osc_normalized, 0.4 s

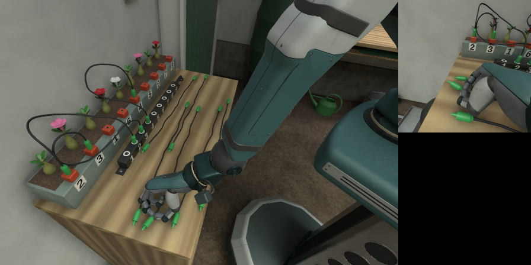R 300 528 847, -24 54 -81, 91 41 0, 0, tips 18 38 106, 19 52 107, 6 44 66. Base. Camera 112 580 1335, 50 -47 -72, -64 -77 6

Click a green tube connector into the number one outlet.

[0.044, -0.027, 0.241, -0.039, -0.132, 0.085, 1.00, 0.000, 0.000, 0.000, -0.001, -0.011, -0.001, 0.000, 0.007, -0.011, 0.000, 0.000, 0.000]
